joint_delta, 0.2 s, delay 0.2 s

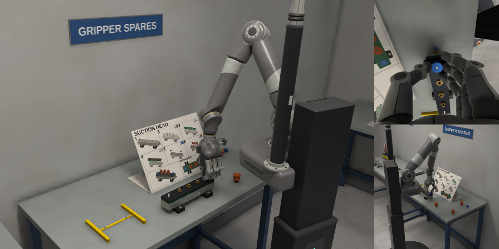R joints 6 37 42 140 -74 30 -99, 341 186 942, 0 0 -100, -100 -8 0, 25, tips 0 -24 177, 30 18 178, 0 24 179, -30 18 178. Torso joints 888. Base. Camera -958 1033 1799, 81 -46 -37, -48 -88 3

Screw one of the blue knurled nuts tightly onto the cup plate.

R422465418501596444893482t500527486i500490495m500484493r500490495 B500500500
